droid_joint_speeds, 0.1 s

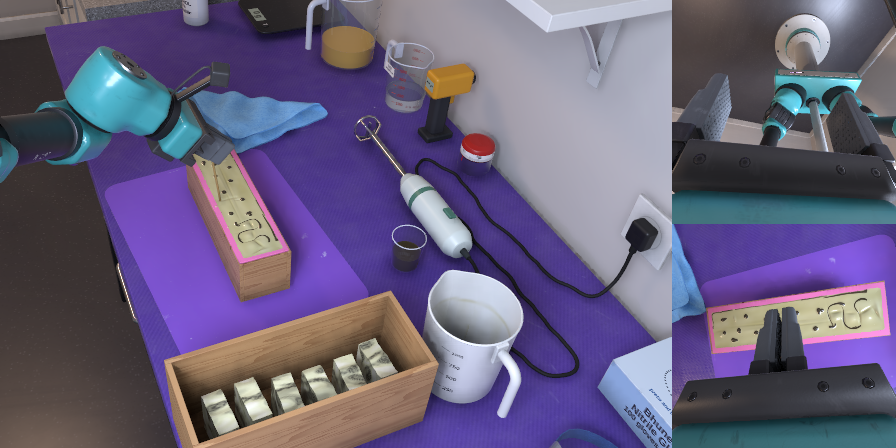R joints -29 51 82 -77 45 -88, 803 47 184, 70 -17 -70, -24 -97 0, 2. L joints -31 13 71 -18 106 20, 488 211 506, 0 0 -100, -13 -99 0, 94. Camera 377 -672 827, 50 53 -69, 77 -63 7

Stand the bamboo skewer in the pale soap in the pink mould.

[0.00, -0.01, 0.01, -0.01, -0.02, -0.01, 1.00, 0.00, 0.00, 0.00, 0.00, 0.00, 0.00, 0.00]
